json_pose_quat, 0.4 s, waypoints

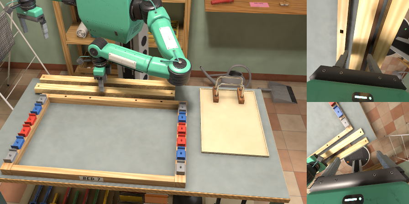R 487 -121 321, 0 0 -100, 0 -100 0, 110. L 408 156 71, 0 0 -100, -92 -38 0, 57. Base. Camera 1377 936 1012, -67 -35 -65, -46 89 0
{"right": {"position": [0.487, -0.121, 0.321], "rotation": [0.000, 1.000, -0.001, -0.001], "gripper": 0.110}, "left": {"position": [0.408, 0.156, 0.071], "rotation": [0.001, -0.831, 0.556, -0.002], "gripper": 0.057}, "base": [0.000, 0.000, 0.000]}

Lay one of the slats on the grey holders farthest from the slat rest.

{"left": {"position": [0.407, 0.156, 0.049]}}
